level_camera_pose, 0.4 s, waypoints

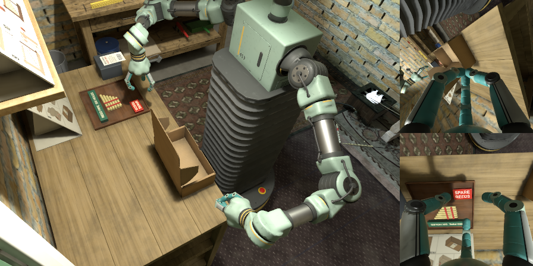R -195 904 948, 0 100 0, -4 0 -100, 67, tips 0 -42 146, 36 21 147, -36 21 147. L 143 902 401, -33 71 62, 34 70 -62, 0, tips 0 6 146, 6 -6 147, -6 -6 147. Base. Camera 1860, 6 79 61, 100 -7 0
R451726487500600500496500400067t500500500i500500500m500500500 L536726350467571562534570438000t500500500i500500500m500500500 B500500500

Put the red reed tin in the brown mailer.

R452726487500600500496500400067 L536726350466571562534571438000t500497498i495503498m506502497 B513469497
